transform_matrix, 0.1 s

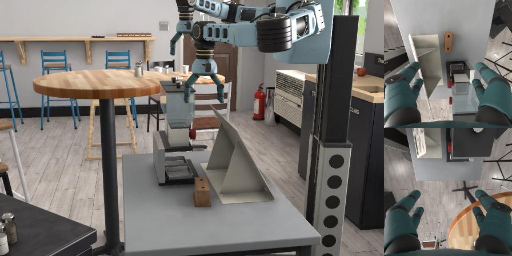R 473 -226 476, 0 0 -100, 98 18 0, 99, tips 19 -58 131, 19 57 131, -19 58 131, -19 -58 131. L 401 221 360, 1 0 -100, 99 12 1, 101, tips 18 58 131, 19 -58 131, -19 -58 131, -19 58 131. Base. Camera 425 1644 633, 1 -97 -26, -100 -1 1
right matrix: -0.178 0.984 0.002 0.473 0.984 0.178 0.000 -0.226 0.000 0.002 -1.000 0.476; gripper: 0.099; thumb: 0.019 -0.058 0.131; index: 0.019 0.057 0.131; middle: -0.019 0.058 0.131; ring: -0.019 -0.058 0.131
left matrix: -0.117 0.993 0.012 0.401 0.993 0.117 -0.003 0.221 -0.004 0.011 -1.000 0.360; gripper: 0.101; thumb: 0.018 0.058 0.131; index: 0.019 -0.058 0.131; middle: -0.019 -0.058 0.131; ring: -0.019 0.058 0.131
base: 0.000 0.000 0.000

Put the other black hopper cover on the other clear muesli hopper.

right matrix: -0.178 0.984 0.002 0.473 0.984 0.178 -0.002 -0.226 -0.002 0.001 -1.000 0.476; gripper: 0.100; index: 0.019 0.058 0.131
left matrix: -0.147 0.989 0.002 0.387 0.989 0.147 0.003 0.244 0.003 0.002 -1.000 0.347; gripper: 0.100; index: 0.019 -0.058 0.130
